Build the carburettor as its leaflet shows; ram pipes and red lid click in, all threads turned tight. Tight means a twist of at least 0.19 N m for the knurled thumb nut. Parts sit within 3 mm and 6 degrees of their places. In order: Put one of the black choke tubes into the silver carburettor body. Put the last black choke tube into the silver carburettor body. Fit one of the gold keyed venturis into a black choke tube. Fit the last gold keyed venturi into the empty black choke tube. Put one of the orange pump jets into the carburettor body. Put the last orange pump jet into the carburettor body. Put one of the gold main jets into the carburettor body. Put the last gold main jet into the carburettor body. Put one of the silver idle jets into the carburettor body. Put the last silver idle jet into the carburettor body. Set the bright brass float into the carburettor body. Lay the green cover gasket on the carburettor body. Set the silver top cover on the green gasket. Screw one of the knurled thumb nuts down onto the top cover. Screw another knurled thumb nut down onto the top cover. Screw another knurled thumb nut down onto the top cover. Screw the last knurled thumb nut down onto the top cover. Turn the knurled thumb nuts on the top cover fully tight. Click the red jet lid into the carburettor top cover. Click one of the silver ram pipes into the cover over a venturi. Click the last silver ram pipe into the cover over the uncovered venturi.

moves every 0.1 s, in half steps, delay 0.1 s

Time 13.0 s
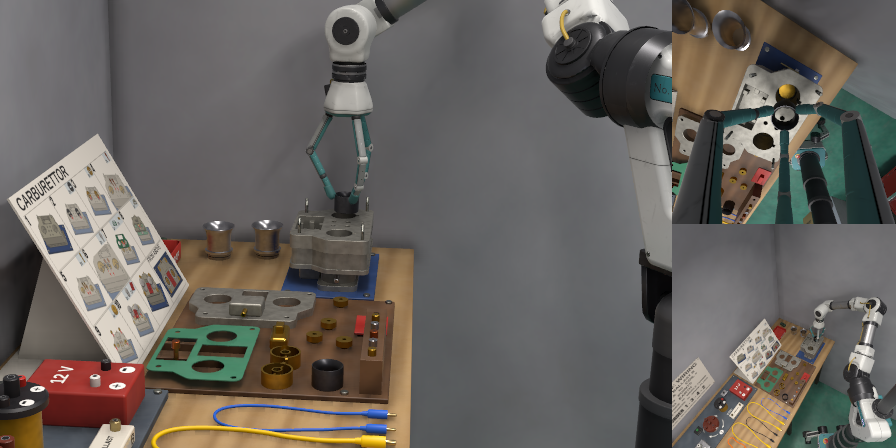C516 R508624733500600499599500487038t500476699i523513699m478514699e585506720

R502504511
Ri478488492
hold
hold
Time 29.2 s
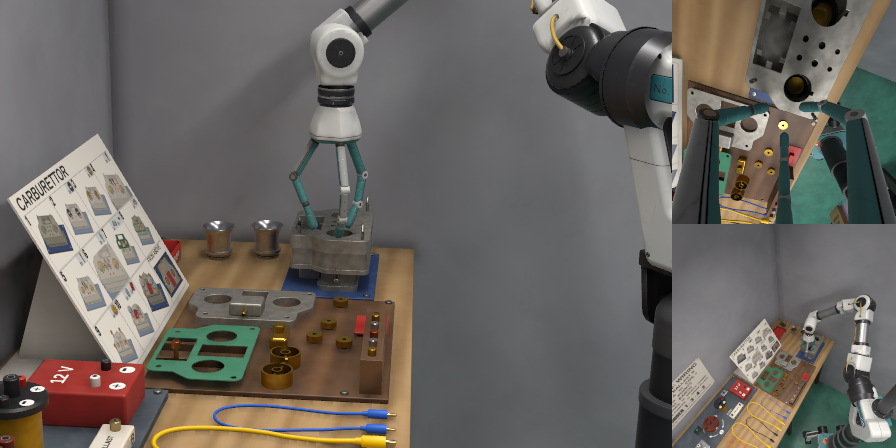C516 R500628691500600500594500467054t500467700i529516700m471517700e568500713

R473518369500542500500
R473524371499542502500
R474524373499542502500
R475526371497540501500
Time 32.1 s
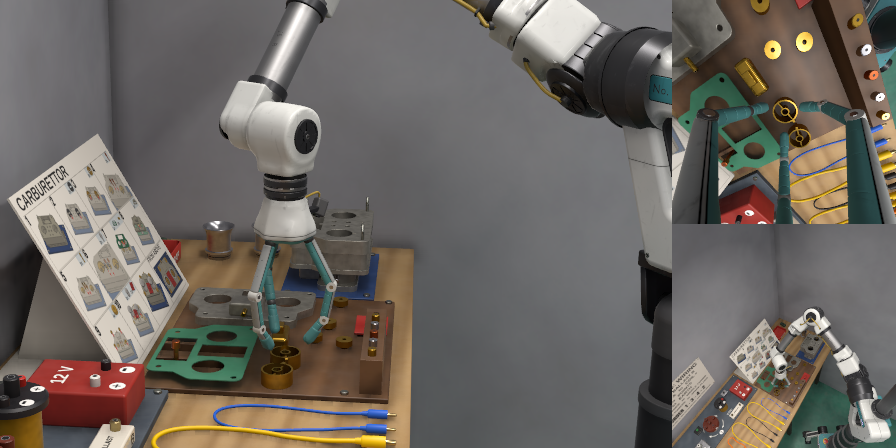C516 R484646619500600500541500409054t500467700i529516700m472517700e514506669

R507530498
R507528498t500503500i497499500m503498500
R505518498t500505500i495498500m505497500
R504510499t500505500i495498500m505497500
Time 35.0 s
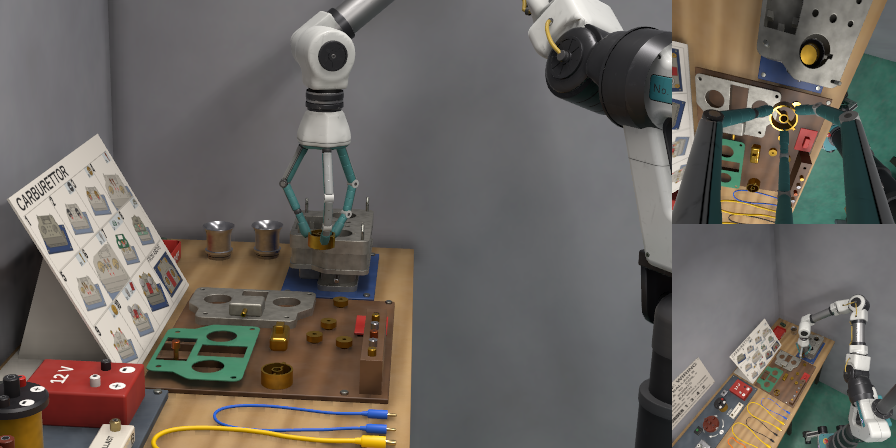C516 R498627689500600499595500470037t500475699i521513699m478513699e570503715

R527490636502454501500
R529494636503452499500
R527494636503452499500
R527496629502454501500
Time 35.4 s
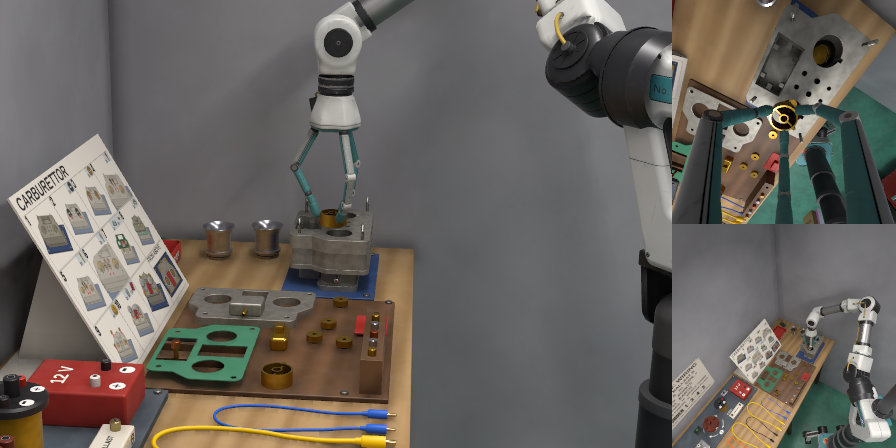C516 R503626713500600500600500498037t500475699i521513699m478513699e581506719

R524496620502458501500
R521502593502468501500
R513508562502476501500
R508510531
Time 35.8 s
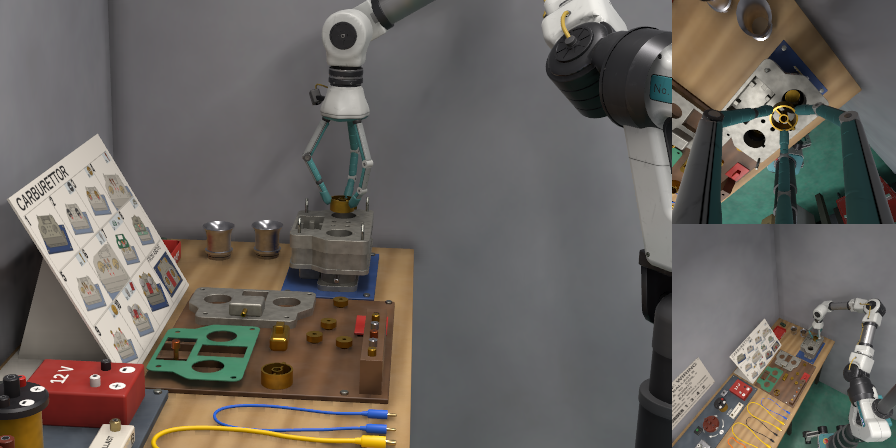C516 R507626733500600500598500521037t500475699i521513699m478513699e587511722

hold
hold
hold
hold
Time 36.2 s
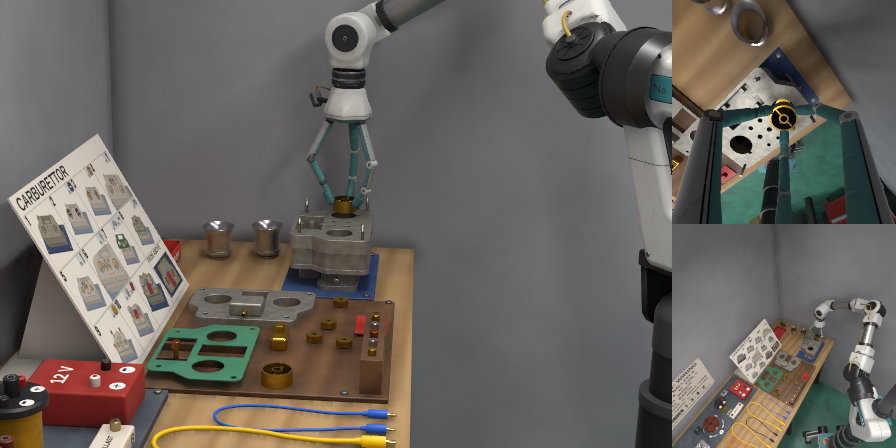C516 R507627736500600500597500525037t500475699i521513699m478513699e587511723

hold
R499496496
R498496495
hold
hold
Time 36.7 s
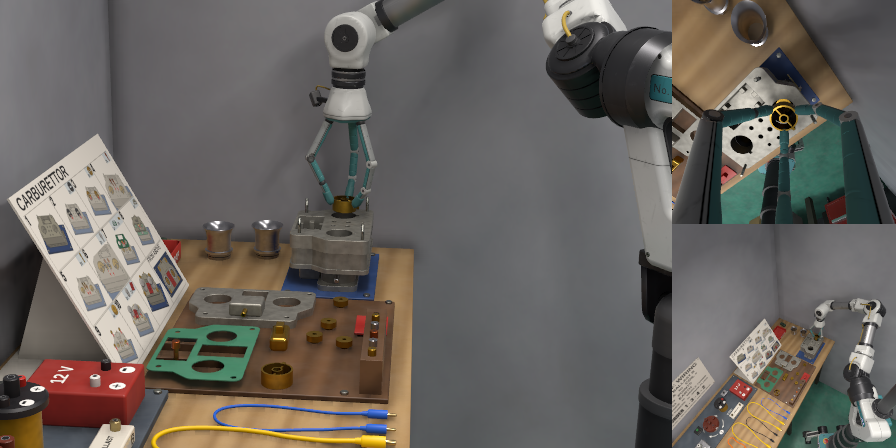C516 R507627736500600500597500525037t500475699i521513699m478513699e587511722

hold
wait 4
R501502498501500498500
R501506498
R499520497
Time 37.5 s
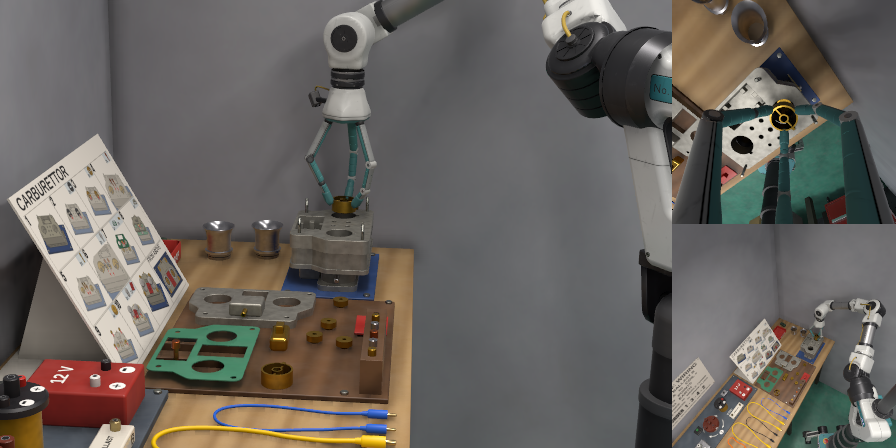C516 R507628736500600500597500525037t500475699i521513699m478513699e586512723

R501530498
R501526498
hold
hold
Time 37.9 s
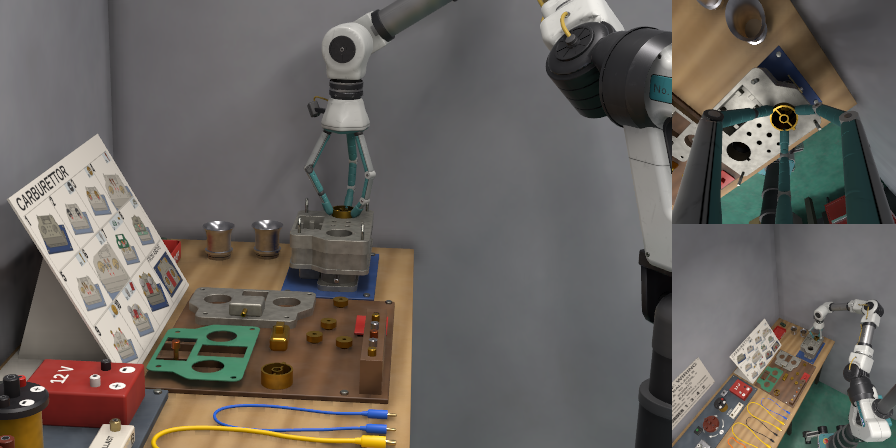C516 R507632736501600500597499525037t500475698i521513699m479513699e584513723

R501498496
hold
Rt500509498i486493496m514492496
Rt500503500i495498499m505497499
Rt500499500i501500500m499500500
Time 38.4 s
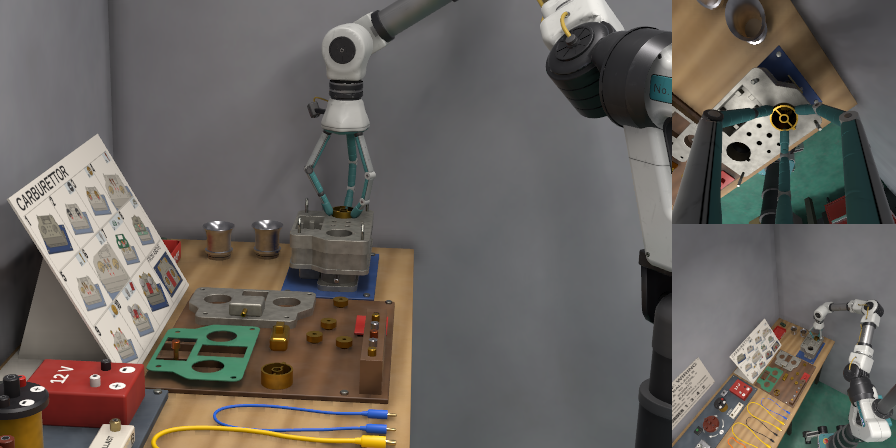C516 R507632735501600500597499525038t500474699i522513699m479514699e584513723

Rt500499500i501501500m499501500
Rt500499500i501501500m498501500
Rt500498500i501501500m498501500
Rt500498500i502501500m497501500
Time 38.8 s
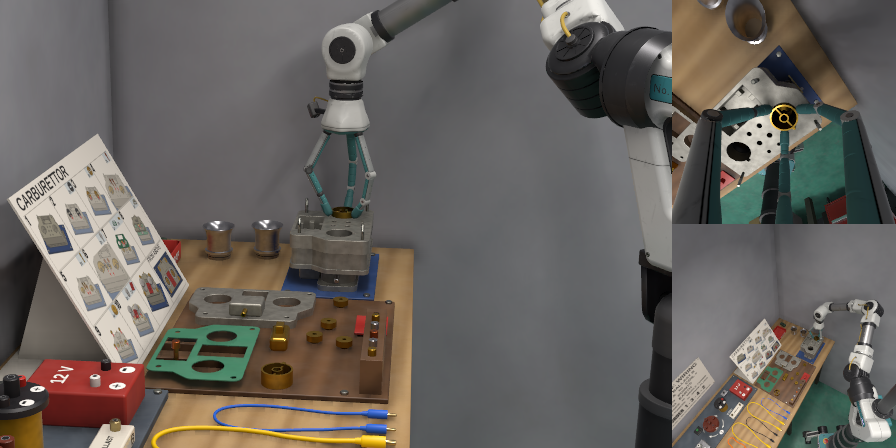C516 R507632735501600500597499525042t500472699i524514699m477515699e584513723

hold
Rt500500499i502502499m497501500
Ri502501500
Ri501501500
Ri499500500
hold
Ri499499500
hold
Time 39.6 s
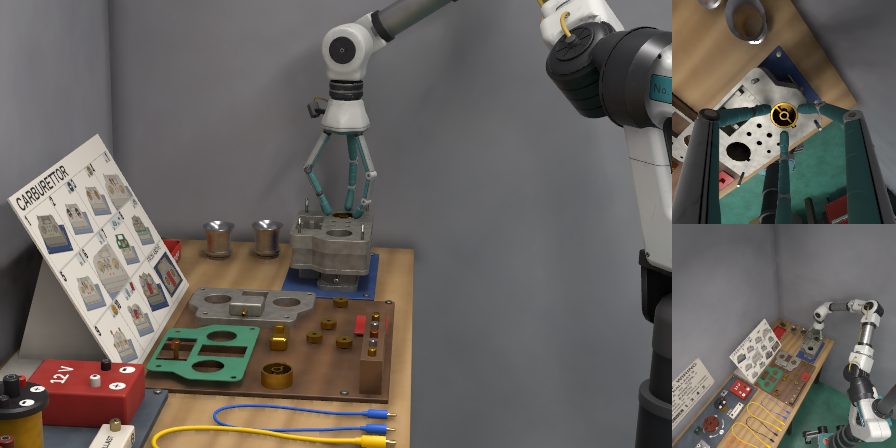C516 R507632735501600500597499525046t500471698i525515699m474516699e584513723

Rm500501501
R501496496t500497501i503502500m496503501
R500484489t500496501
R496472475500498500500i503502500m495502500
R492470446500494500500m499500500
R487476414500490500500t500499500
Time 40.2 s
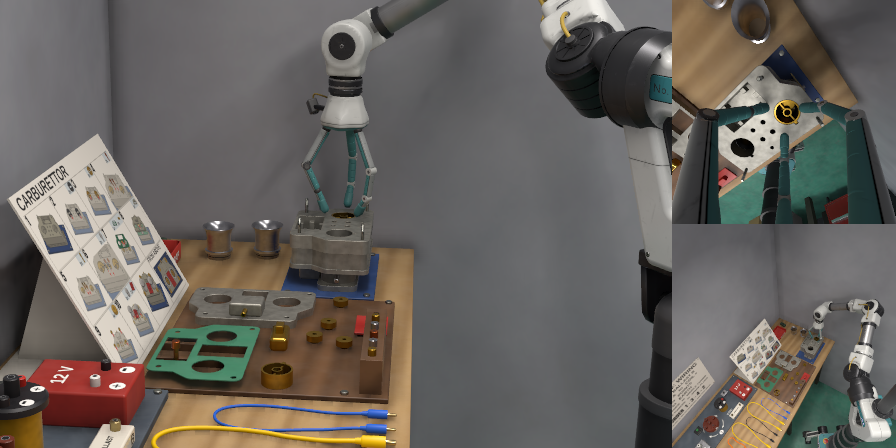C516 R506629732500600500597500526054t500468699i528517699m470518700e584511722

R480484386500488500500m501499500e476496496
R475486370500486500500
R476492363500484500500
R476498361500484500500
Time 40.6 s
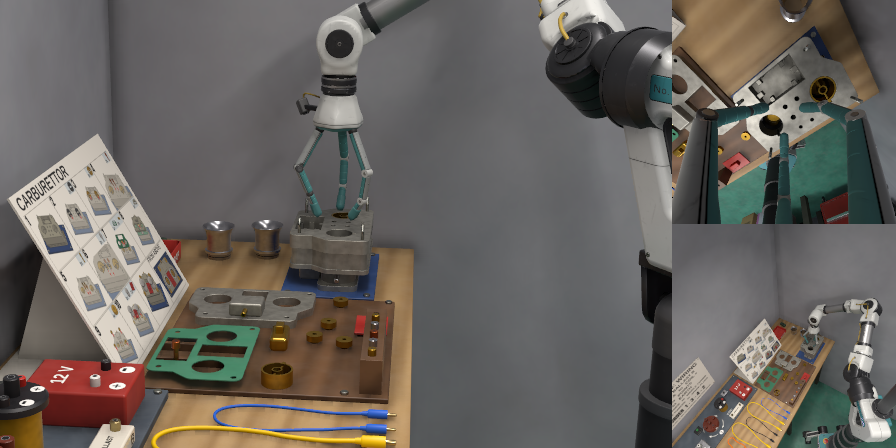C516 R502627711500600501594499534054t500467699i528517699m470517700e580509721

R476508361498484499500
R476514361498486499500
R476518363497486501500
R476520363499484502500e419554500
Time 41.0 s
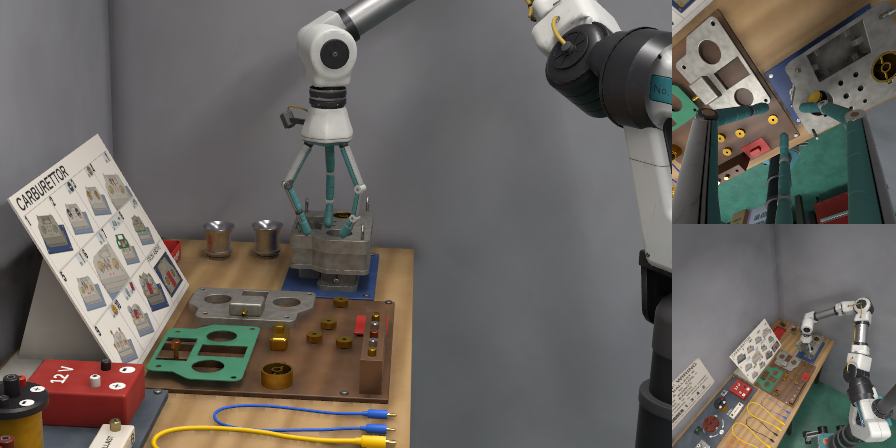C516 R497629687500600501591499543054t500467699i528517699m470517700e568512720

R476522361500484500500
R476522361498484499500
R476522363498486499500
R477520364497486501500
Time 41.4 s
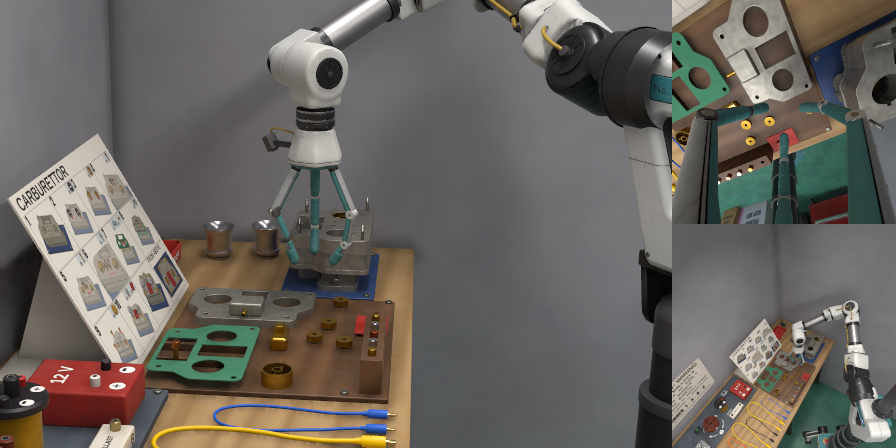C516 R493633663501600500586499551054t500467699i528517699m470517700e552526719

R477520364499484502500
R477520364499484502500
R477522364500484500500
R477522364500486500500e417702412
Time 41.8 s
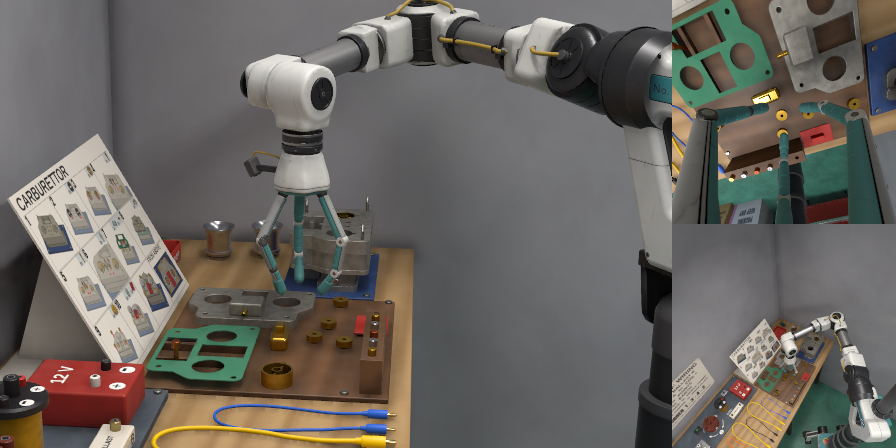C516 R488637639501600500581500559054t500467699i528517699m470517700e536560714

R479520360500486500500e420662392
R479518360501484503500
R480518367499484502500
R483518383499486502500e444548403
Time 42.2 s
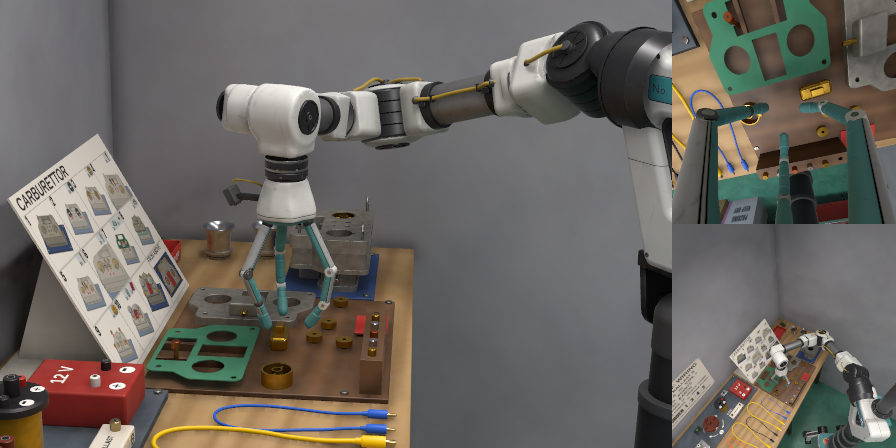C516 R483641615501600500575500566054t500467699i528517699m470517700e522586693

R487522414499490502500e461522432
R492526446
R499522474
hold
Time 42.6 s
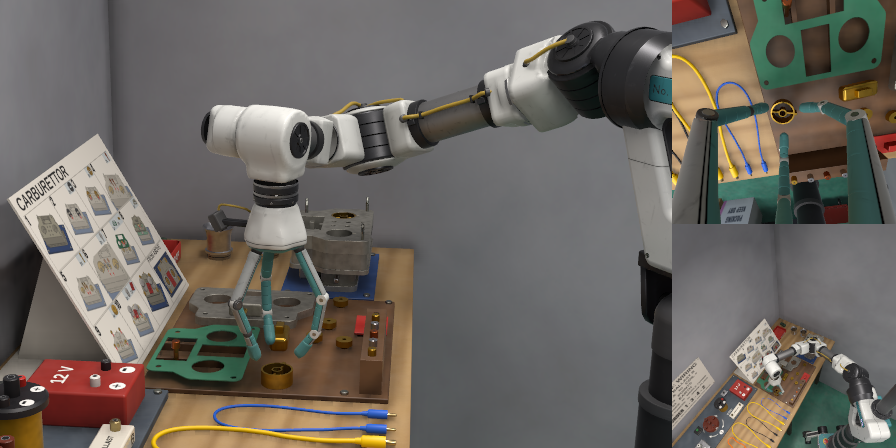C516 R481646603500600500572500570054t500467699i528517699m470517700e516589683

hold
R503498499500500500500
hold
hold
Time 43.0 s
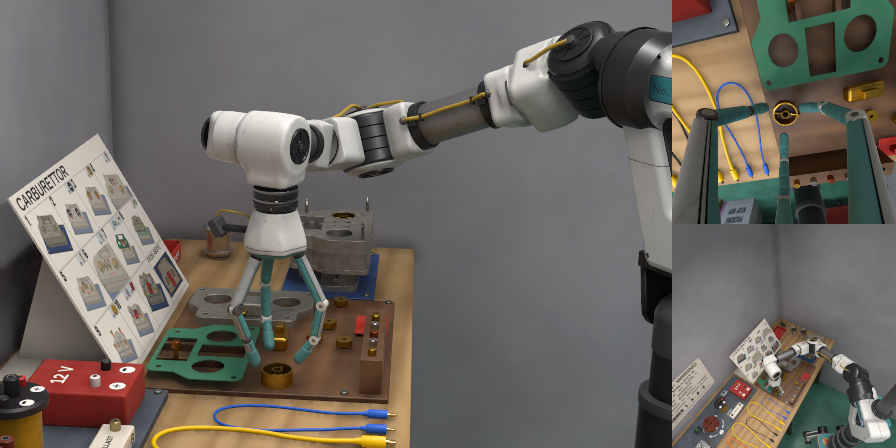C516 R481646603500600500572500570054t500467699i528517699m470517700e516590683

hold
hold
R504496499
R506496502
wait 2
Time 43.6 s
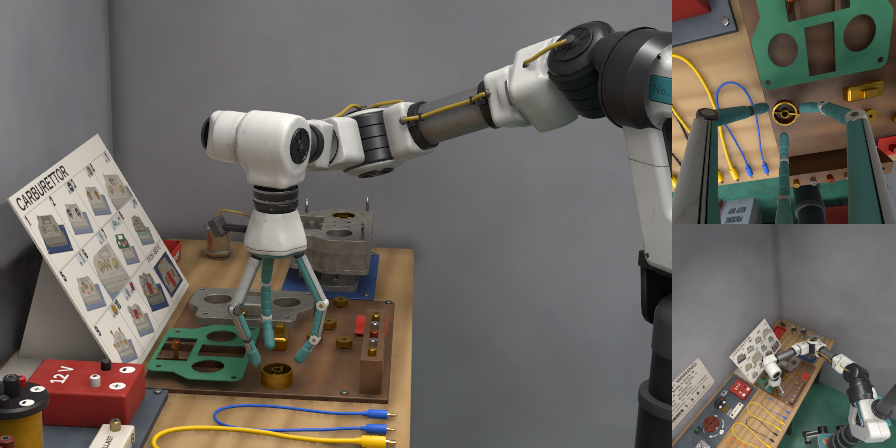C516 R481646604500600500572500570054t500467699i528517699m470517700e516589684

hold
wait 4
R505510498500498500500
R507522498
R507530498
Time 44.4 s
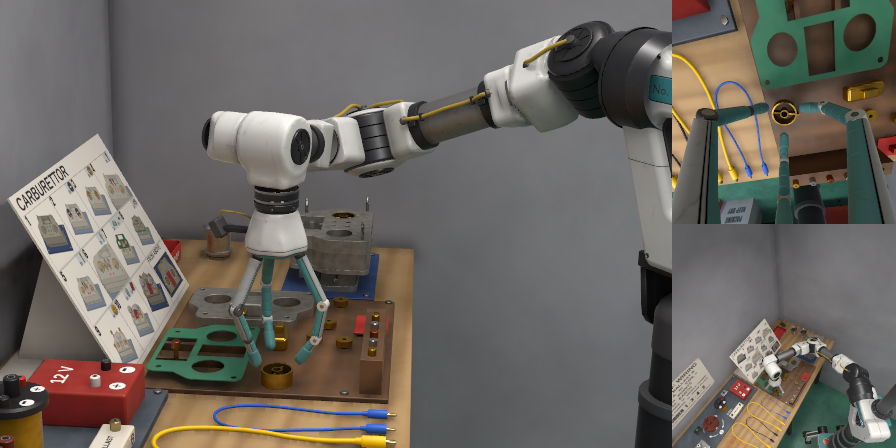C516 R482648603500600500571500570054t500467699i528517699m470517700e517590684

R506528500500498500500t500502501i498499501m503498500
R504518499t500504501i497498501m505497500
R504510499t500504500i496497500
Rt500506500i495497500m505497500
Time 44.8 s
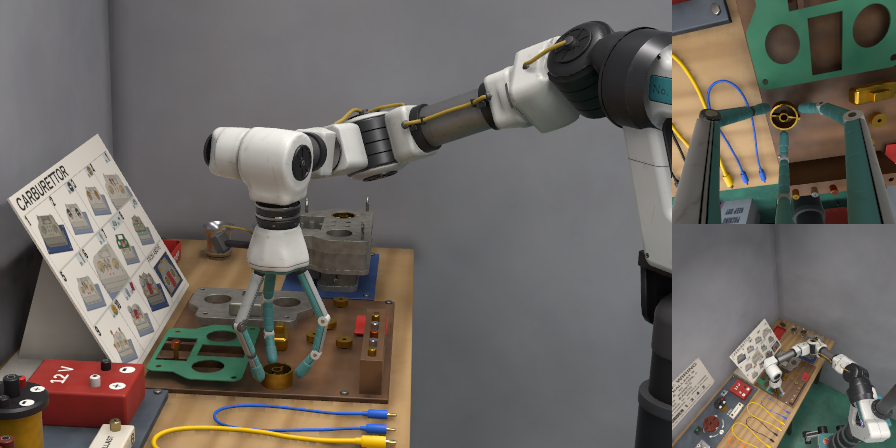C516 R482652603500600500571500571046t500471700i526515700m475515700e518591684

Rt500506500i495497500m505497500
Rt500505500i495497500m505497500
Rt500503499i496497499m504497499
Rt500508497i490494496m511494496
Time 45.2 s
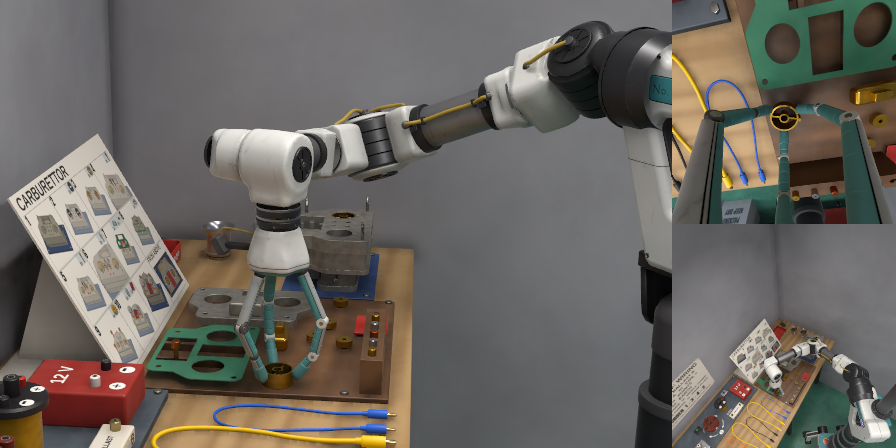C516 R482652603500600500571500571040t500474700i523514700m477513700e518591684

R503496499t500513496i483490494m517490494
R503490499t500514496i482489494m519489494
R502482501
R506472513500506500500
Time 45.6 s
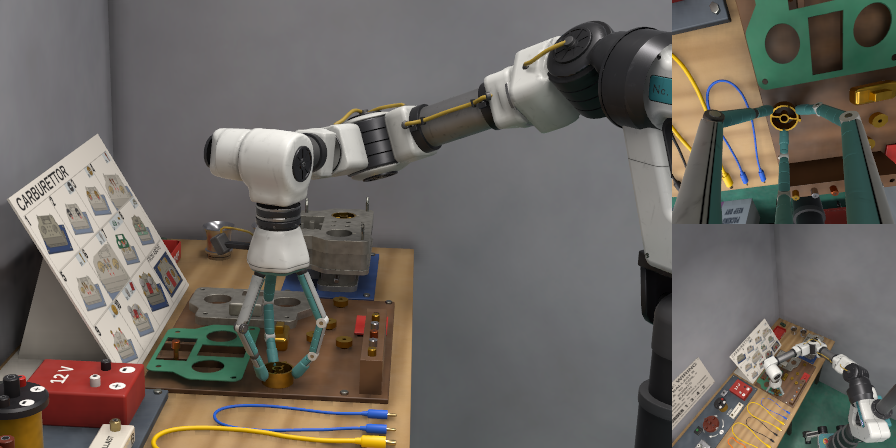C516 R482651603500600500571500571038t500475699i522513699m478513700e518591684

R510464531500512500500
R516462561500522500500m518490494
R521462589500532500500
R526464610500540500500
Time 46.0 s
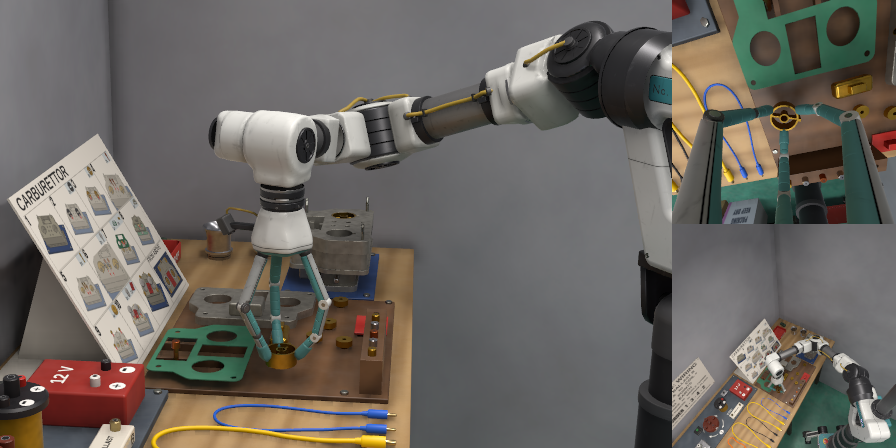C516 R484646613500600500578500562038t500475699i522513699m478513700e521585693

R527462618500544500500
R529462624500544500500
R529464624500544500500
R529464624500544500500
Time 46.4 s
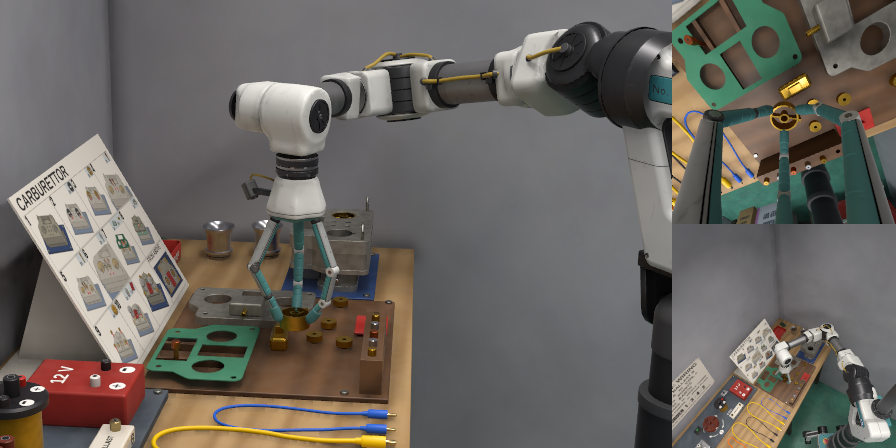C516 R489640634500600499592500539038t500475699i522513699m478513700e533565711

R530464622501546498500
R528464621501546498500e586304532
R527464623501546498500e592330517
R527464625500546500500
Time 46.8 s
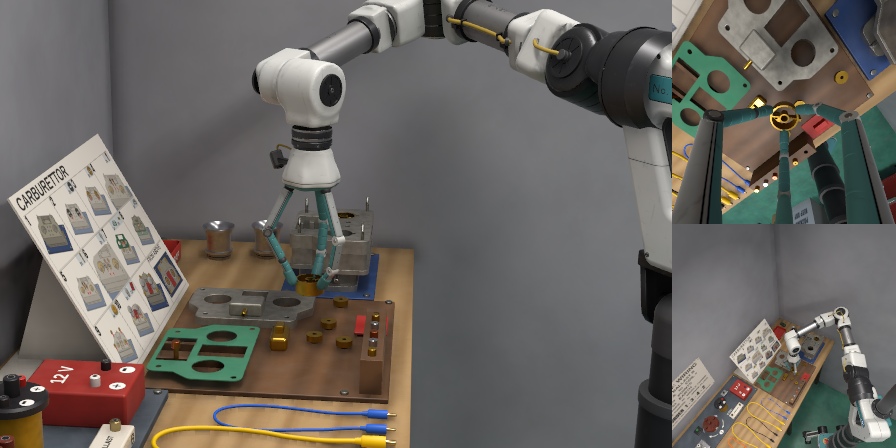C516 R494634656500600500599500512038t500475699i522513699m478513700e548531719

R528466627502546501500
R529466625502546501500
R529468625500546500500
R530470626500546500500
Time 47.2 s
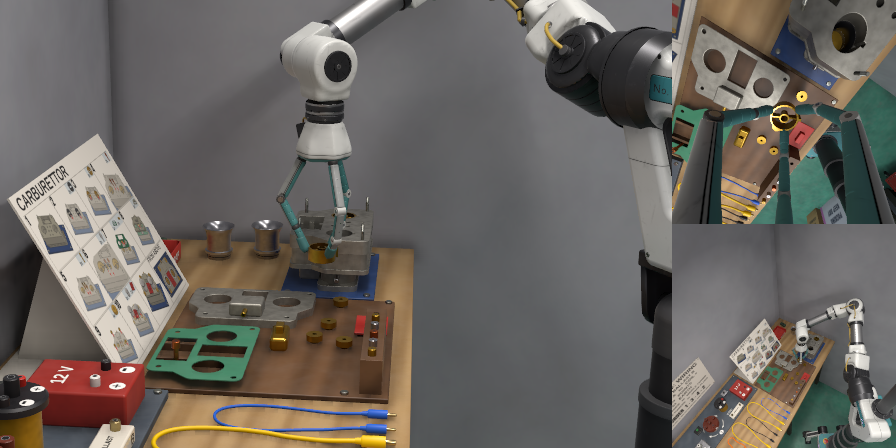C516 R498629678500600500599500484038t500475699i522513699m478513700e565512719

R530474626500546500500
R529482619503544499500
R526488610503540499500
R520500586502530501500
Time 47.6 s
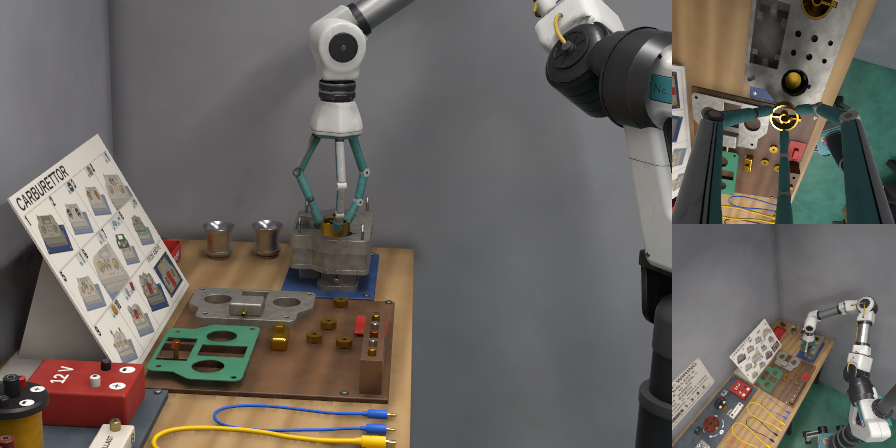C516 R503626700500600500591500458038t500475699i522513699m478513700e577506718

R515508559502520501500
R509508529500510500500
R505504510
hold
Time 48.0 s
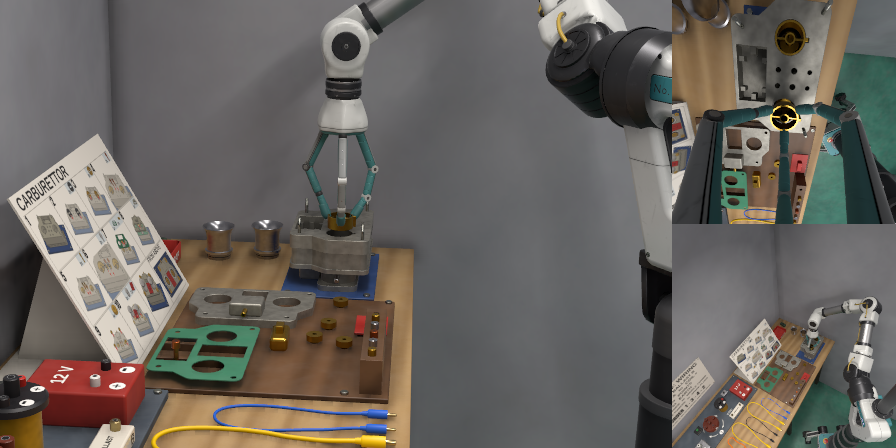C516 R505627708500600500586500450038t500475699i522513699m478513700e580506719

hold
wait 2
Ri482490494m518489494
R499496496
hold
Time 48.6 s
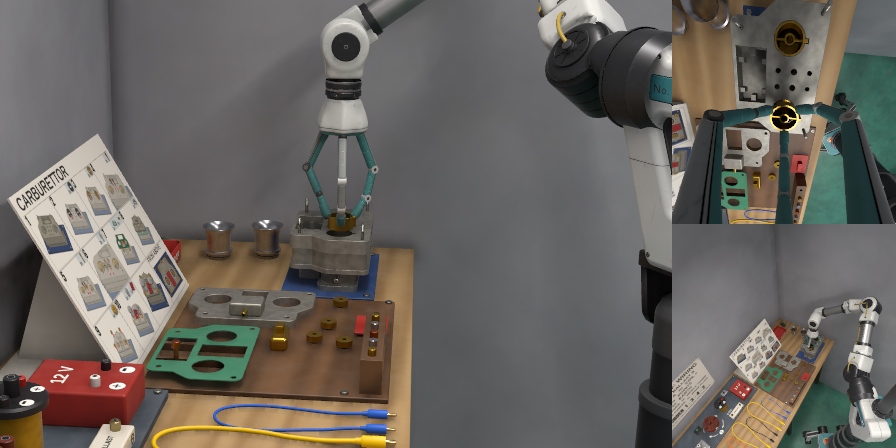C516 R505627708500600500587500450038t500475699i522513699m478513700e580505719

hold
hold
R501498498
hold
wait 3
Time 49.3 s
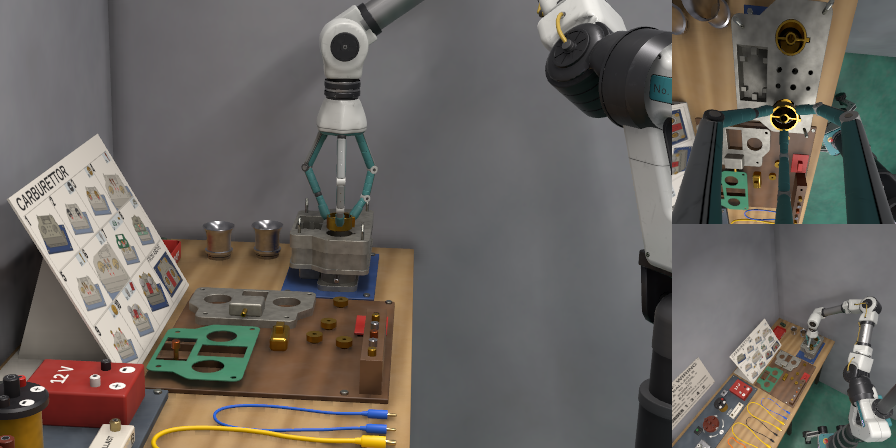C516 R504627707500600500587500450038t500475699i522513699m478513700e580506719

hold
R501498498500496500500
R501500498502492501500
R503502499502492501500
R503506499
R503518499500498500500
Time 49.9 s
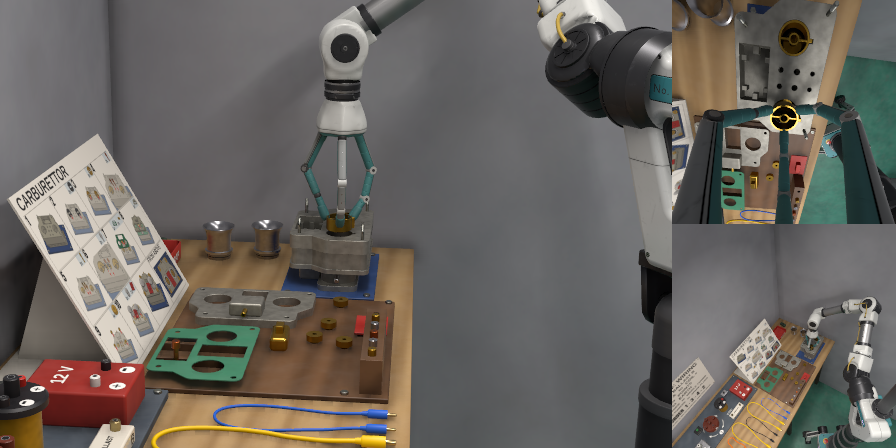C516 R504628708500600501588500453038t500475699i522513699m478513700e579506719

R501528498e487526512
R501524498
hold
hold
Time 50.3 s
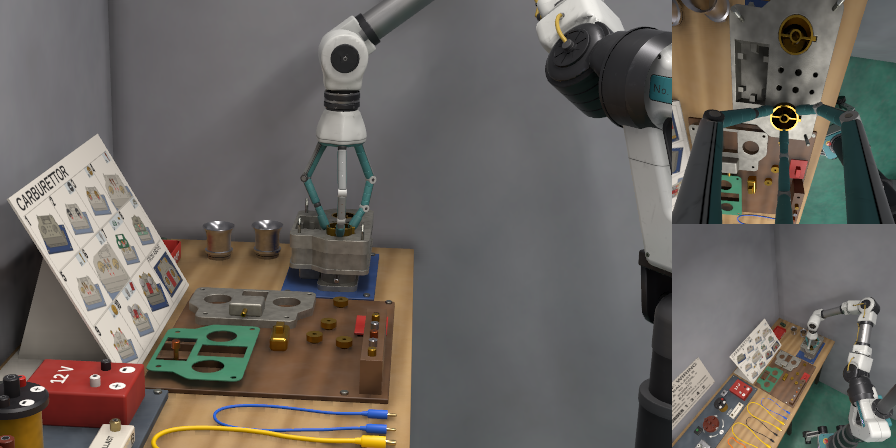C516 R504632708500600500589500454038t500475699i522513699m478513700e578508720

hold
Rt500506498i491495497m509495497
Rt500501500i500500501m500500501
Rt500499500i501500500m499501500
Rt500498500i501501500m499501500
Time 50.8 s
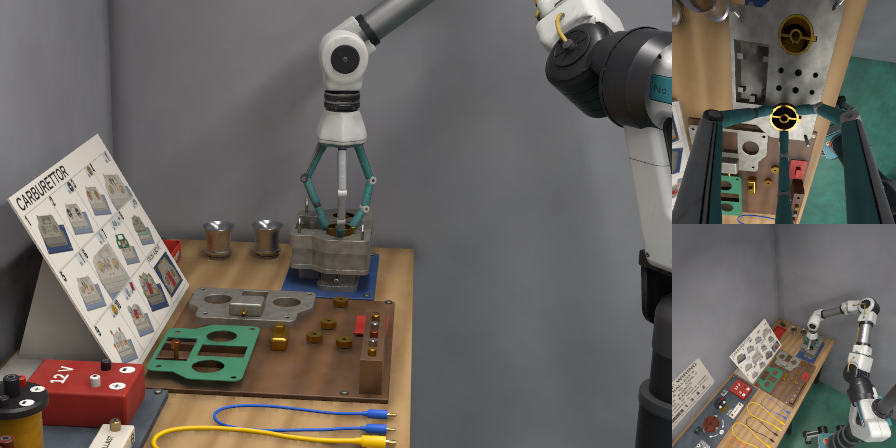C516 R504632708500600500589500454040t500474699i523514700m477513700e578508720

R503500497t500498500i501501500m498501500
Rt500498500i502501500m497501500
Rt500498500i503502500m496502500
hold
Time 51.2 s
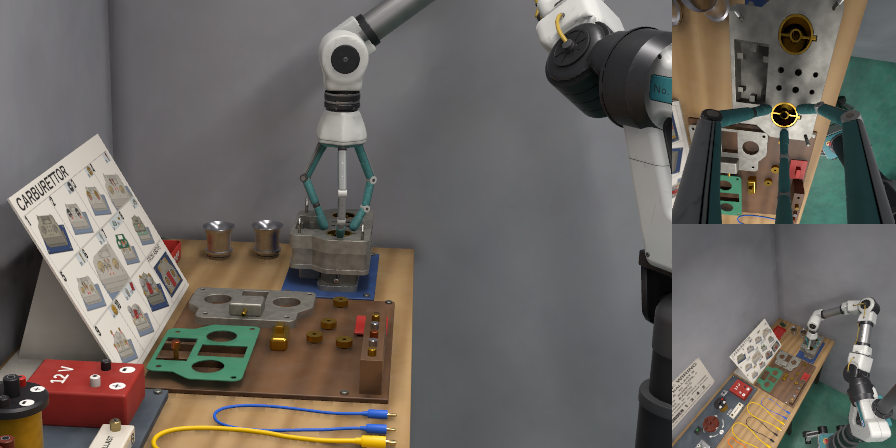C516 R504632707500600500589500454043t500472699i524515700m476514700e578508720

Rm497502500
Ri502501500
R501498498
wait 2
R502482494t500504500i496497500m504497500
R504466484t500510500i490494500m509494500
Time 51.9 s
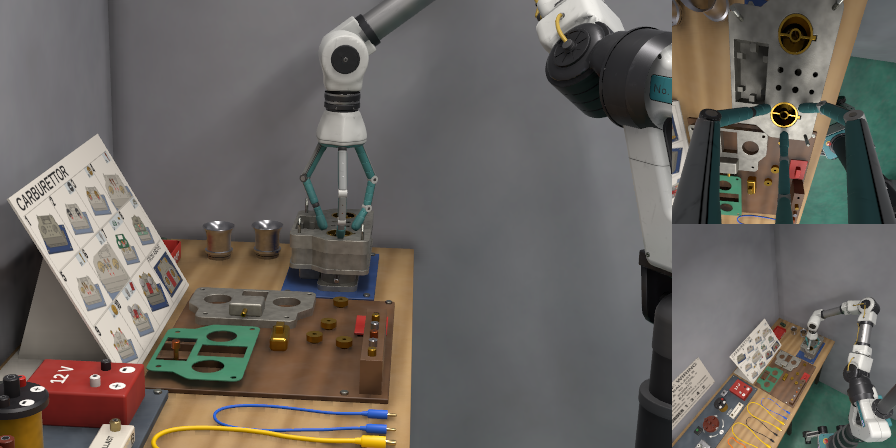C516 R504632707500600500589500454048t500471699i527516699m473516699e578508720

R505450463500498500500t500511500i490494500m510494500
R509450441t500500501i499499500m501500500
R510460427500496500500t500504499i494496498m506497498
R510476421500496500500t500502500i498499500m502499500
